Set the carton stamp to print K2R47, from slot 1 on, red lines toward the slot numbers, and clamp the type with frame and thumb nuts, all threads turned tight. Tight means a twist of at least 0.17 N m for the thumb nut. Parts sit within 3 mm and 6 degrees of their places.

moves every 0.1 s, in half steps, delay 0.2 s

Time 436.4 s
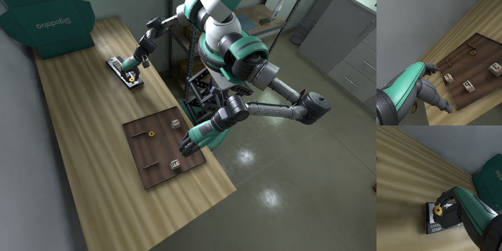C560 R441683422500600500402500481019t515530624i524564625m506565625r490543556l478542551e467662508 L522653319500600500591500540096t515512623i521394624m504394625r487393622l472396602e625624345

R500510500
R500508500
R500506500
hold
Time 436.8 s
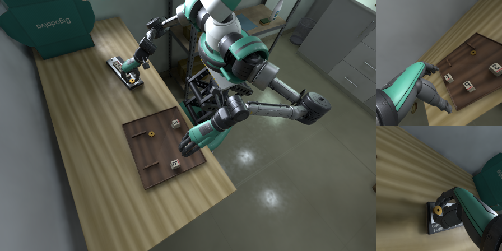C560 R442686422500600500402500481019t514530624i524564625m506565625r490543556l478542551e467662509 L522653319500600500591500540096t515512623i521394624m504394625r487393622l472396602e625624345

R500502500
hold
hold
R500500500
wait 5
Rt501510498i499495499m500496499
Rt500502500i500499500m500499500
Rt500499500i500501500m500501500
Rt500499500i500502500m500502500
Rt500498500i500502500m500502500
Rt500498500i500503500m500503500
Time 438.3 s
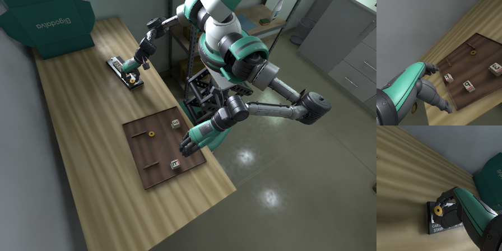C560 R441686422500600500402500481022t514528624i524565625m506565625r490543556l478542551e468663509 L522653319500600500591500540096t515512623i521394624m504394625r487393622l472396602e625624345

Rt500497500i500503500m500504500
Ri500503500m500503500r500500501l500500501
Rt501498500r500500503l500499504
Rr500499504l500499503
R500496500i500501500r500498506l501498505
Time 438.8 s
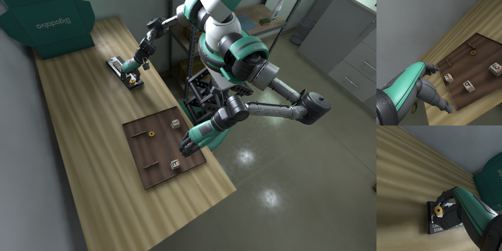C560 R441686422500600500402500481029t514525624i524569625m506570625r490543556l478542551e468663509 L522653319500600500591500540096t515512623i521394624m504394625r487393622l472396602e625624345

R500488500r500499504l500500503
R500480500500490500500r500501504l500500503
R500478500500462500500r500500502l500500502
R500484500500434500500r500500502
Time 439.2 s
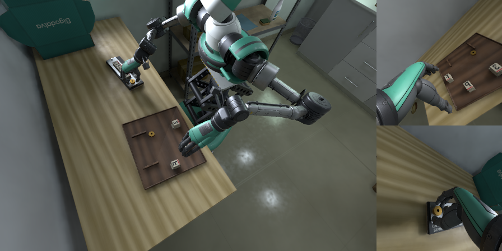C560 R441685422500600500402500481031t515524624i524570625m506570625r490541562l478540556e467663509 L522653319500600500591500540096t515512623i521394624m504394625r487393622l472396602e625624345

R500490503499412498500
R501496502499398498500r500499501l501500501
R500498500497392500500r500499501
R498498501497392500500
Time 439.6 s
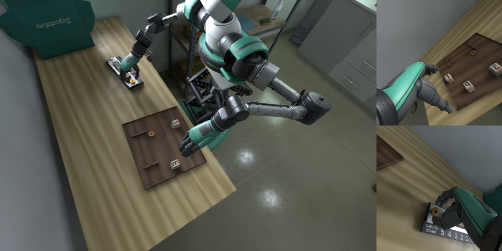C560 R441682422500600501420501440031t515524624i524570625m506570625r490541565l478540558e468659518 L522653319500600500591500540096t515512623i521394624m504394625r487393622l472396602e625624345

R498498501497392500500r500500501l500499501
R497498500497392500500
R499498498497394500500
R499498498497394500500
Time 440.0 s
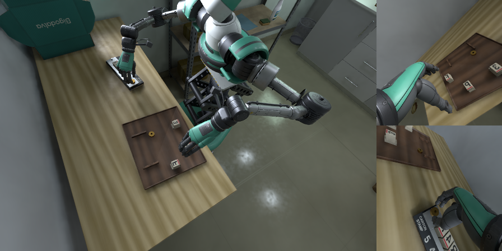C560 R441682422500600501488501401031t515524624i524570625m506570625r490540566l479539559e467654523 L522653319500600500591500540096t515512623i521394624m504394625r487393622l472396602e625624345

R500500500498392501500
R500498500498398501500
R500498500500412500500
R500500500501432502500
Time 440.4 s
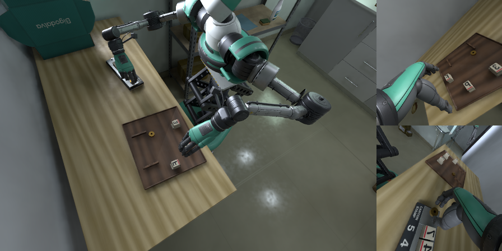C560 R441682422500600500563500422031t515524624i524570625m506570625r490540566l478539560e462653509 L522653319500600500591500540096t515512623i521394624m504394625r487393622l472396602e625624345

R500500500501458502500e492480463
R500500500500478500500
R500500500500490500500
R500500500500494500500e497490500
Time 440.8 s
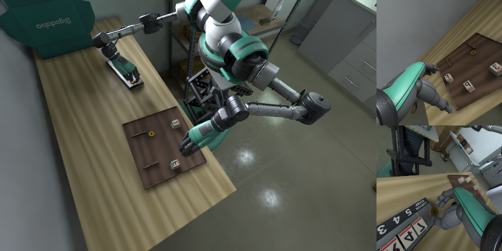C560 R441682422500600500593500463031t515524624i524570625m506570625r490540566l478539560e459649496 L522654319500600500591500540096t515512623i521394624m504394625r487393622l472396602e625624345

hold
hold
hold
R501510502
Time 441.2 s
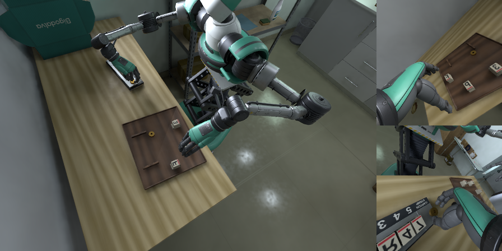C560 R441682422501600500595499469031t515524624i524570625m506570625r490540566l478539560e459647495 L522653319500600500591500540096t515512623i521394624m504394625r487393622l472396602e625624345

R501520502t500502500i500497500m500497500
R500522503t500505500i500495500m500495500
R498514501i500495500
R500508500t500504500i500496500m500496500
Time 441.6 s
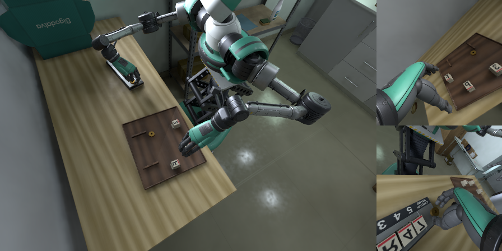C560 R441684422501600500595499469030t515524624i524570625m506570625r490540566l478539560e459648495 L522653319500600500591500540096t515512623i521394624m504394625r487393622l472396602e625624345

R502504499500506500500t500503499i500498499m500499499r500500499l501500499
R502502499501532502500t501510497i499496498m500496498r500500497l501501497
R500502500500564500500t501516495i499494498m500494497
R501500502500592500500r500500497l501500497
